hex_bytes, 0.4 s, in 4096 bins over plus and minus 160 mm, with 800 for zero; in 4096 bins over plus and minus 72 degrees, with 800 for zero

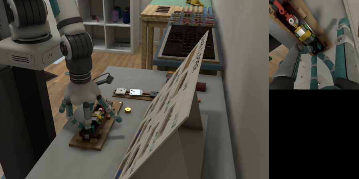R -154 498 669, 0 100 0, -26 0 -97, 21, tips 0 -18 146, 99 -32 140, 11 16 146, -10 14 146, -101 -33 139. Base. Camera 1364, 0 50 87, 100 0 0

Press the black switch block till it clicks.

7F8800751800800800DD48008008008397F07D78008008007F180C8007967E07AC800800800
